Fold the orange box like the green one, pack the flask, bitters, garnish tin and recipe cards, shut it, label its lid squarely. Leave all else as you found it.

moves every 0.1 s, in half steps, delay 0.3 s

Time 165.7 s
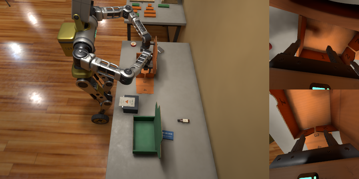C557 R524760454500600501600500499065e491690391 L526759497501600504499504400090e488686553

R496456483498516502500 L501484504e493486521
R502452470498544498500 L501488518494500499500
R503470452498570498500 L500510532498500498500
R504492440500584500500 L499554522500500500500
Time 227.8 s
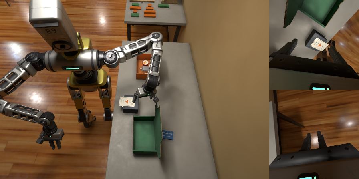C557 R387746297503587450400500495022e318678342 L517724371480598500408481465110e533663443

L637508499494472453500
L640514495493478449500
L638516493491486446500e503496492
L635518485489496446500e507506491
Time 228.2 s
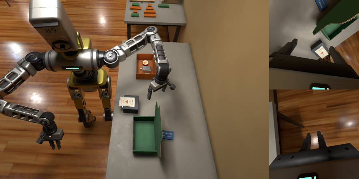C557 R387746297503587450400500495022e318678342 L544715373504599486421494439110e528660452

L629522472483508449500
L610534449474522458500
L582548431468536471500
L534556428468540496500
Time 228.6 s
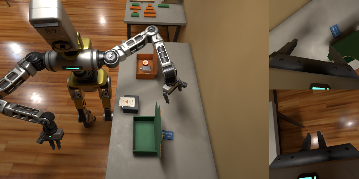C557 R387746297503587450400500495022e318678342 L569718372537591482428516432110e529660450

L491558432469540518500e517536478
L471552431472536528500e517550478
L467532419471530536500
L461514404472528544500
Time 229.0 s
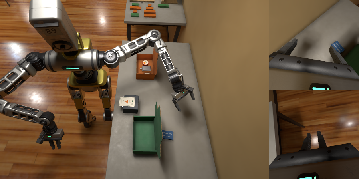C557 R387745297503587450400500495022e318678342 L587727359545577455418516444110e532664446

L454522411486536530500
L449554434508550501500
L449590473527562478500
L453610507537566465500
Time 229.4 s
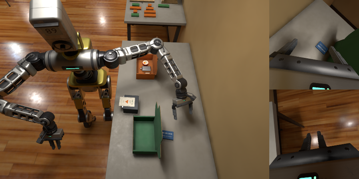C557 R387745297503587450400500495022e318678342 L580735342512572432408482465110e536675438

L467588520530548470500
L484542512516522486500
hold
hold
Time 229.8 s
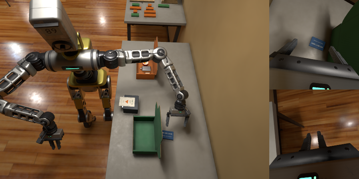C557 R387746297503587450400500495022e318678342 L568755336493584447400497509110e541678421

hold
L481530491500504500500
L462562483500506500500
L465572475500506500500
